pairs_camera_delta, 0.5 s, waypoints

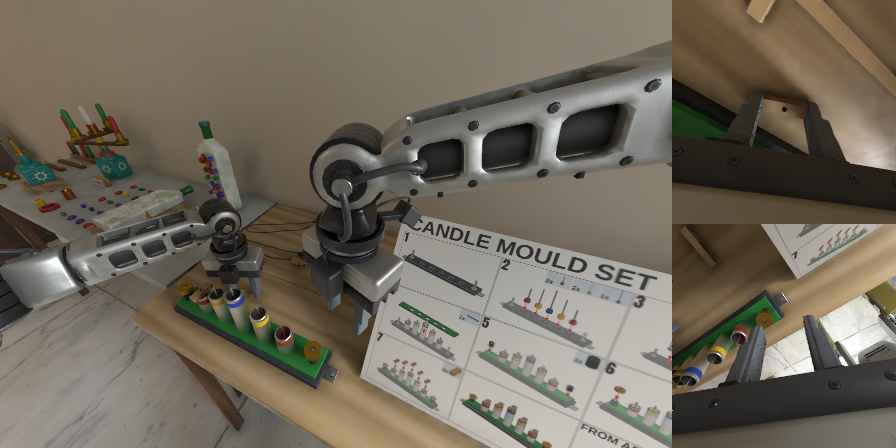R 14 120 323, 0 82 58, 70 41 -58, 40. L -214 159 555, 0 82 58, 100 1 -2, 43. Base. Camera 1243, 0 -82 -58

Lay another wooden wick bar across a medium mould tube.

R: rotation rx=-0.2 ry=-0.2 rz=-0.3 | L: position x=+0 y=-15 z=-11 rotation rx=+0.2 ry=+0.7 rz=+0.3 grip=-10 | base forward=+0 left=+0 turn_left=+0.0
